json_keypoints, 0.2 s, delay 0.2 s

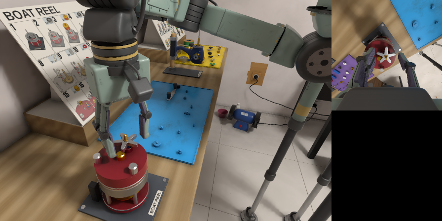R 674 238 146, 0 0 -100, -79 -61 0, 60. Camera 586 512 387, 5 -84 -55, -100 -6 1
{"arm": {"points": [674.2, 237.7, 266.4, 705.6, 262.6, 146.4, 642.2, 213.8, 146.4]}}

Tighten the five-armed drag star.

{"arm": {"points": [676.2, 236.9, 266.8, 676.9, 276.9, 146.8, 674.9, 196.9, 146.8]}}
